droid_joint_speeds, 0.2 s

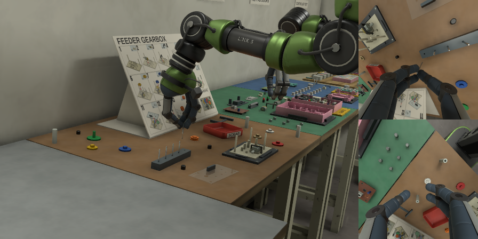R joints 3 -16 115 -27 -69 -135, 404 -287 118, -1 0 -100, -71 71 0, 31, tips 0 -25 146, 12 23 147, -12 23 146. L joints -8 -2 97 -18 -78 -105, 485 147 86, 3 -35 -94, 49 82 -30, 0, tips 0 6 146, 12 -7 147, -12 -5 147. Torso joints 739. Base. Camera -87 1169 391, 48 -84 -25, -86 -51 9

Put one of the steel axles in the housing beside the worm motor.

[0.00, 0.00, 0.00, 0.00, 0.00, 0.00, 0.75, 0.000, 0.000, 0.000, 0.000, 0.000, 0.000, 0.000, 0.000, 0.000, -0.05, -0.08, 0.25, 0.00, -0.18, -0.01, 1.00, 0.000, 0.000, 0.000, 0.000, 0.000, 0.000, 0.000, 0.000, 0.000, 0.000, 0.000, 0.000, 0.00]
